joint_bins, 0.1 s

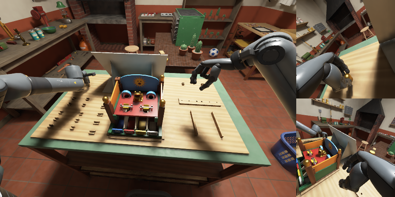R joints 28 61 -1 123 90 -83 28, 511 -186 248, -20 36 -91, 88 48 0, 30, tips 17 23 123, 26 70 125, 6 70 125, -13 40 66. L joints 82 66 -117 70 49 -29 93, 747 468 43, 17 8 -98, -87 -47 -19, 16, tips 17 -29 124, 25 -61 125, 6 -62 124, -13 -40 67. Torso joints 626. Base. Head 3 46. Camera 130 4 542, 70 3 -72, 5 -100 0

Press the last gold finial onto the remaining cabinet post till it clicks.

128 128 128 128 128 128 128 79 128 128 128 128 128 128 128 128 128 128 128 128 128 128 128 128 128 128 128 0 128 124 125 127 130 127 128 129 127 128 128 128 128 128 128 128 128 128
